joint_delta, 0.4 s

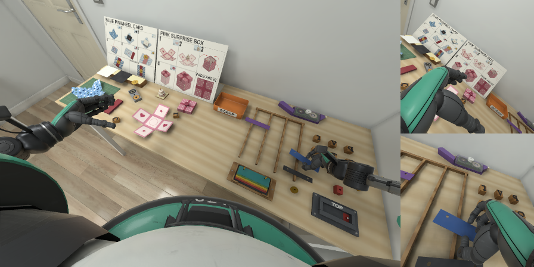R joints 41 86 -89 108 6 -30 121, 371 -411 31, 13 25 -96, 83 -56 -4, 16, tips 17 26 107, 18 69 108, 6 44 64, -10 41 57, -22 41 52. L joints -32 14 43 130 91 -57 21, 350 321 285, 43 -84 -34, -90 -44 -4, 96, tips 15 12 123, 21 -106 124, 4 -106 125, -13 -107 122, -28 -104 102. Torso joints 372. Base. Camera 81 8 618, 54 7 -84, 12 -99 0

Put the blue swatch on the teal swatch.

R502552515665514393445485t500507498i500493497m500501499r500501499l500501499 L500500499500499500500500
